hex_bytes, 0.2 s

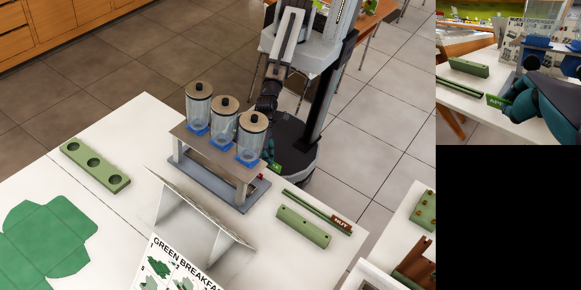R 280 1213 1054, 40 83 -38, -61 -7 -79, 0, tips 15 39 121, 23 55 121, 6 54 123, -8 29 64, -17 31 57. Base. Camera 2067, 4 73 68, 100 -6 0

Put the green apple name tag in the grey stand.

5EB7E06D57FE7D97DAFFF800800800800800800800800800800800800800800800800800800
